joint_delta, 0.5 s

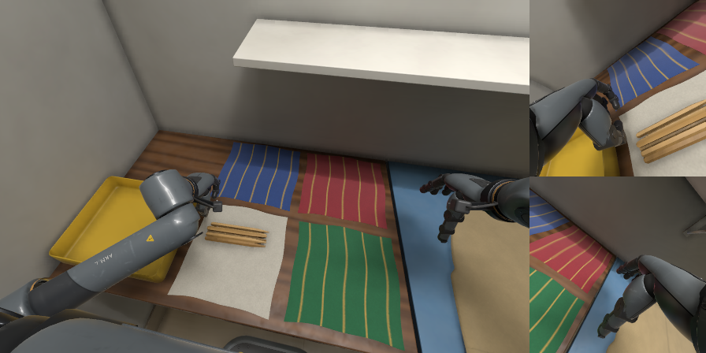R joints 58 110 -69 128 -110 42 -130, 462 -294 186, 0 0 -100, 100 -1 0, 96, tips 17 -13 122, 29 106 123, 6 107 125, -18 107 121. L joints -9 50 -26 137 9 -75 55, 444 231 84, 1 -2 -100, -100 -10 -1, 10, tips 17 -28 107, 26 -65 109, 6 -43 74, -13 -40 66. Torso joints 678. Base. Head 11 50. Camera 125 15 628, 62 13 -77, 20 -98 0

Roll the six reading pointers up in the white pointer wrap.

Rt500500500 L502505511492516510489500t500500500i500500500m500500500r500500500
